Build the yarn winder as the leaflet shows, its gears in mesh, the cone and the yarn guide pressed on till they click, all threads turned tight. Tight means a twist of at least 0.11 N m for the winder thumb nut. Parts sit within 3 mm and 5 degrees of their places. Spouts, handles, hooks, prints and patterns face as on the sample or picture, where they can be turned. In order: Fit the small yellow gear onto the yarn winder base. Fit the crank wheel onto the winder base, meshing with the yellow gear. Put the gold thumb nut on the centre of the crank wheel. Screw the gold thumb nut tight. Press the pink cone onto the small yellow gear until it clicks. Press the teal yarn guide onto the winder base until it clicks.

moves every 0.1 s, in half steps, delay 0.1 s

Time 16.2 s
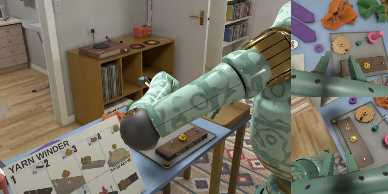C525 R561637500450582471450500587027e642577565 L501633491477583550589497546045e498580397

L491582565480472490500e514530591
L492586568480472490500e519526596
L493582564480472490500e519510596
L494562550483478492500e515496575
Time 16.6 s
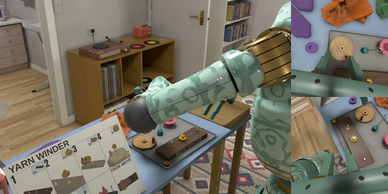C525 R561637500450582471450500587027e642577565 L499650503476591533578498563045e500585419

L497540534491486496500e509492545
L499520516496494497500e502494511
hold
hold
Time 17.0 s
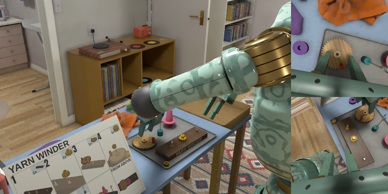C525 R561637500450582471450500587027e642577565 L498659510476594523570500571045e503584433

hold
L499504504
hold
L497508504500500500485
L495516503
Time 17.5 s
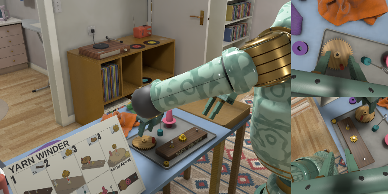C525 R561637500450582471450500587027e642577565 L498659510477594523570500571045e503584433

L493530503e495500493
L493544503e499504496
L493542503
L498532502498500500500
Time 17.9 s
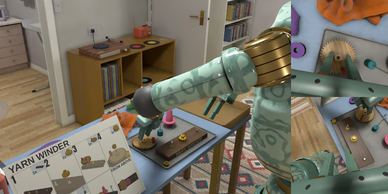C525 R561637500450582471450500587027e642577565 L497665510477594523570500571030e504585434

L499516504
hold
hold
L500504502500500500470
